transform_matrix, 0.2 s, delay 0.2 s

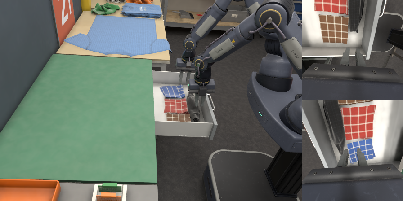R 460 -275 747, 0 0 -100, 100 0 0, 24. L 414 -47 772, -11 0 -99, -99 1 11, 16. Base. Camera 677 822 1443, -4 -79 -61, -100 -1 7
right matrix: 0.002 1.000 -0.003 0.460 1.000 -0.002 -0.003 -0.275 -0.003 -0.003 -1.000 0.747; gripper: 0.024
left matrix: -0.006 -0.994 -0.106 0.414 -1.000 0.006 -0.003 -0.047 0.003 0.106 -0.994 0.772; gripper: 0.016
base: 0.000 0.000 0.000

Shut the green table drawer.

right matrix: 0.001 1.000 -0.003 0.414 1.000 -0.001 -0.003 -0.265 -0.003 -0.003 -1.000 0.750; gripper: 0.007
